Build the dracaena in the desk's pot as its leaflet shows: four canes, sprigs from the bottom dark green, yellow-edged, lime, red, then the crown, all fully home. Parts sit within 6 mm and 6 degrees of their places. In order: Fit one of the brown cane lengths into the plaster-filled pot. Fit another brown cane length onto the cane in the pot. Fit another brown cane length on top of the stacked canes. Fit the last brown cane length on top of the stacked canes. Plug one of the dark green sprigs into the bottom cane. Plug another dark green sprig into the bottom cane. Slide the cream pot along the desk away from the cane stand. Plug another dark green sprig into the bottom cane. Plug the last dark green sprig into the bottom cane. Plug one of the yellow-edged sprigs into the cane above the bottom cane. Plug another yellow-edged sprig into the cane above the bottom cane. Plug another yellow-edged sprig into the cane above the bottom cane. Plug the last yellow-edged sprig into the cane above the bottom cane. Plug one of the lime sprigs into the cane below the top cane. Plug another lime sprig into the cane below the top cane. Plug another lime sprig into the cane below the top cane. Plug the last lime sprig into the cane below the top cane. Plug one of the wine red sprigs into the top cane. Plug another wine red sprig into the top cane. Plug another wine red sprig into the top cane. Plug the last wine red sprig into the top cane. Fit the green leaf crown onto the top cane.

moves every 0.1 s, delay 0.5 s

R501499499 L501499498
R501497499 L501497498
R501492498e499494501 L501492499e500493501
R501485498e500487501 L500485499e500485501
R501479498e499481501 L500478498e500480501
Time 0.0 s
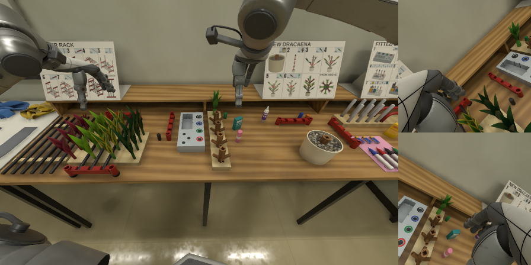C543 R526554355500600500523500597104t509490633i525612635m507613635r489613631e603515304 L412564366500600500477500403104t509510633i525388635m507387635r489387631e352559288

R501475498e499478500 L501473498e501476502
R501474499e499478500 L501473499e501476502
R501477499e499480501 L501478499e500478501
R501478499e499480501 L501478499e500479501
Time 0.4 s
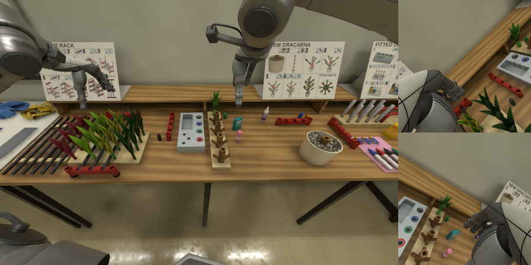C543 R526554355500600500523500597104t509490633i525612635m507613635r489613631e603515304 L412564366500600500477500403104t509510633i525388635m507387635r489387631e352560288

R501478499e499480501 L500477498e500479501
R501479498e499481501 L500478498e500480501
R501480498e499482501 L501479498e500480501
R501480498e499482501 L501480498e500480501
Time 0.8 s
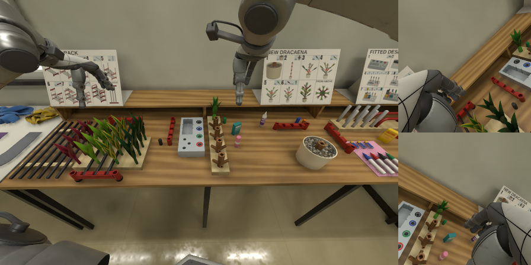C543 R526552355500600500523500597104t509490633i525612635m507613635r489613631e603515304 L412562366500600500477500403104t509510633i525388635m507387635r489387631e352559288

R501481499e499483501 L501481498e500482501
R501482499e499483501 L501482499e500482501
R501482498e499483501 L501482499e500482501
R501482498e499484502 L500482498e500483501
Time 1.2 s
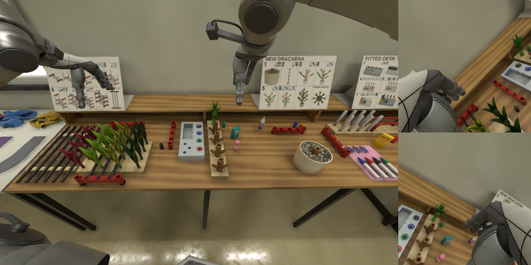C543 R526552355500600500523500597104t509490633i525612635m507613635r489613631e602515304 L412562366500600500477500403104t509510633i525388635m507387635r489387631e352559288

R501486498e500486502 L501486498e500486500
Re500492502 L501492498
hold
L501499499
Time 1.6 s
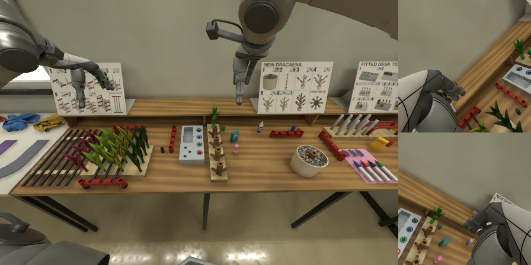C543 R526552355500600500523500597104t509490633i525612635m507613635r489613631e602514304 L412562366500600500477500403104t509510633i525388635m507387635r489387631e352558288

R500498499
hold
hold
hold
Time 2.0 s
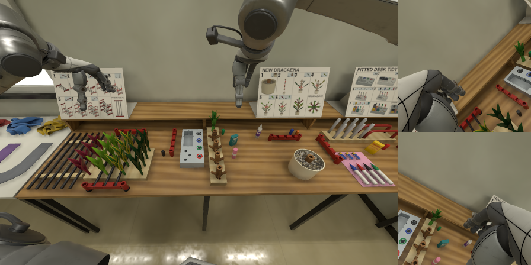C543 R526554355500600500523500597104t509490633i525612635m507613635r489613631e603515304 L412564366500600500477500403104t509510633i525388635m507387635r489387631e351559288

Rr499483501
Rr499454491
Ri501500500r500434460
Rr501452443
Rr502480453
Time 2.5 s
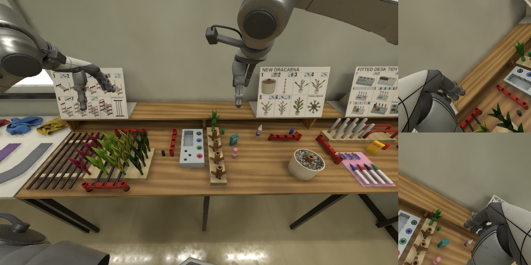C543 R526554355500600500523500597104t509490633i525612635m507613635r489613631e603515304 L412564366500600500477500403104t509510633i525388635m507387635r489387631e352559287

hold
hold
R501505500t500503501i500499501m500499500r500500498 L500502498499500499500
R500512502500501500500t501506501i500495501m500495500 L499507498497501498500
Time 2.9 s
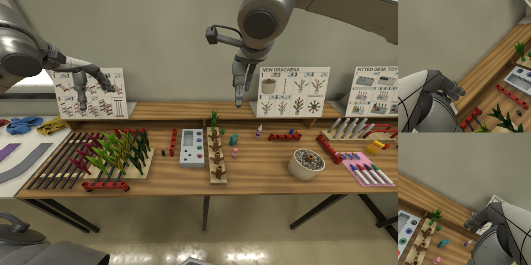C543 R526554355500600500523500597104t509490633i525612635m507613635r488563619e603515304 L412564366500600500477500403104t509510633i525388635m507387635r489387631e351559287

R498522504500503500500t501509501i500492501m500492500 L498513496494501497500
R497530507500504500500t502510500i500491500m500490500 L498519494492501496500
R497539509500504500500t502509499m500490500 L498527489489502495500
R497545510499505500500t501509500m500490500 L498533483488502493500
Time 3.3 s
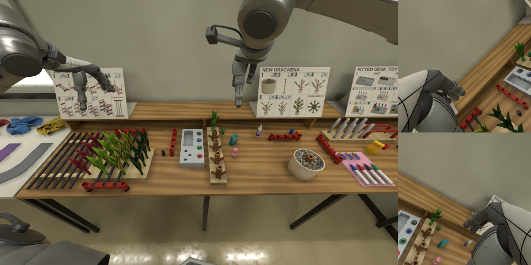C543 R526554355500600500523500597104t509490633i526612635m507613635r490543572e603515304 L412564366500600500477500403104t509510633i525388635m507387635r489387631e351559287

R496549510499506500500t501509500i500497499m500489500 L499539477487502492500
R496550510500506500500t502510500i500493499m500489500 L499542472485502492500
R497551511501505500500t501509500i500491500m500495500 L497542467485501491500
R498551510501505500500t500503500i500490500m500495500 L496540465485501490500
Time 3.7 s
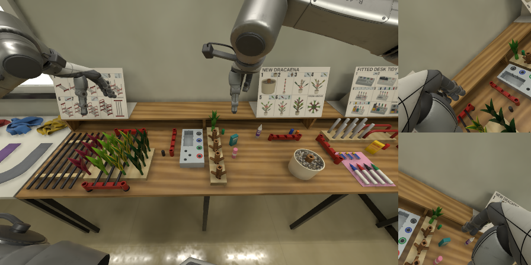C543 R525563358500600500527500596088t510500634i526602638m506605635r489543571e601519307 L411570364505600492476493403104t509510633i525388635m507387635r489387631e351562287

R499551509500505500500t500502500i500495500m500496500 L495538462486501490500e502530472
R499551509501506500500t500501500i500496500 L494535461486500491500e502527469
R499551509501505500500t500502500i500499500 L494531461487499491500e503523469
R499551509501504500500t500509499i500495499m500496499r500500498 L495526463489499492500e503519469
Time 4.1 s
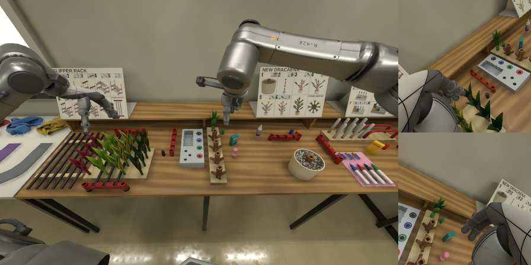C543 R523584363500600498534502594066t512511634i526596636m506591635r489543571e597530312 L411586355515595472471477407104t509510633i525388635m507387635r489387631e351573280

R501550508501504500500t500499500i500499500m501500500r499500500 L497520467492500494500e503515473
R501548507502504501500t500498500i500499500m500501500r500500501 L499514472494500496500e503510478
R501543505502503501500r500500501 L501509479495500497500
R501535503502502500500m500501500 L501506485
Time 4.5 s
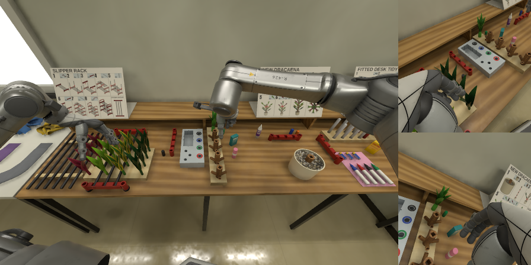C543 R522607368501600498542502591055t513516634i526588636m506586635r489543571e593542316 L409603338528584453466463414104t509510633i525388635m507387635r489387631e351586266

R501525501501502500500 L500502492499500500500
R501515500
R501507500e498510499 L501499499
hold
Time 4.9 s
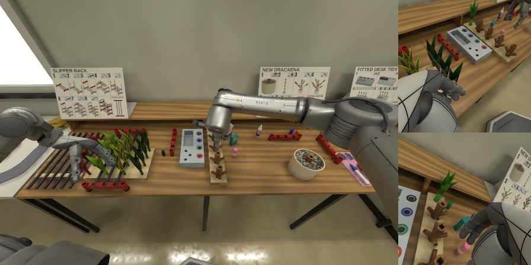C543 R522629372500600499547501588051t513517634i526585635m507584635r489543571e588556317 L408612324537574443463455419104t509510633i525388635m507387635r489387631e353593253

hold
hold
hold
hold
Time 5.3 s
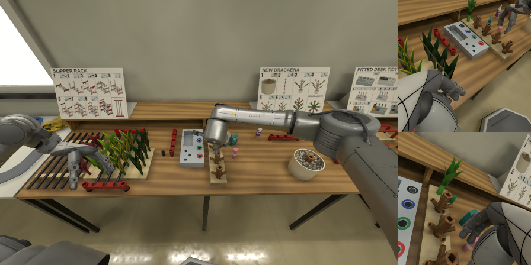C543 R522641373500600500550500587053t513516634i526585635m507585635r489543571e586563317 L407614320538572441462454420104t509510633i525388635m507387635r489387631e353594250

R501498498 L501498498
hold
R501498498 L501498498
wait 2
R501499499
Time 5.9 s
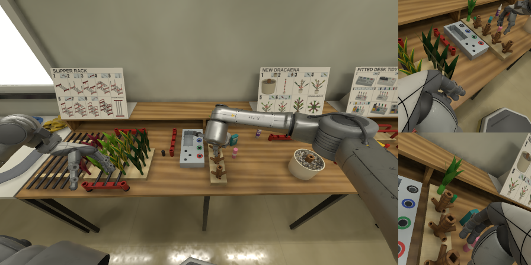C543 R522642373500600500550500587053t513516634i526585635m507585635r489543571e586565317 L408614321537572441462454420104t509510633i525388635m507387635r489387631e353594250

R501502499t501504500i500496500m500497500
R501507499t501505500i500495500m500495500
R501511499t501505500i500495500m500495500
R501514499t500502500i500498500m500499500
R500515499t501511498i500494499m500495499r500500498
R500515499t500501500i500499500m500499500r501500500
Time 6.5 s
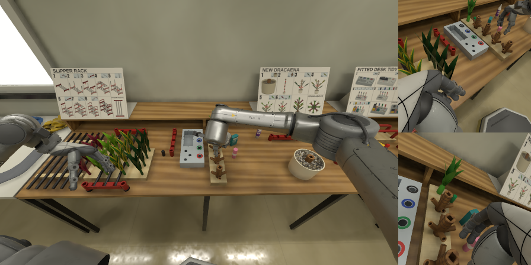C543 R522641373500600500550500587053t513516634i526585635m507585635r489543571e586564317 L408614320537572441462454420104t509510633i525388635m507387635r489387631e353594250

R501514499t500505500i500497500m500497500r500500499
R501513499t499496501i500502501m500501501r500500501
R500509498
Ri500502500m500501500
